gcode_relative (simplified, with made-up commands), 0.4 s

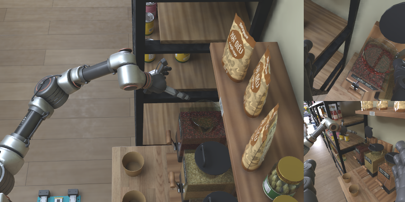R 419 -69 1643, 50 86 -12, 86 -50 -5, 126, tips 0 -75 145, 23 74 147, 0 74 147, -23 74 147. L 720 578 1452, 77 27 -58, 40 -91 11, 126, tips 0 76 145, 23 -74 147, 0 -74 147, -23 -74 147. Base. Camera 501 -326 2621, 8 58 -81, 99 -10 3

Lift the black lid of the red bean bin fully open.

M2
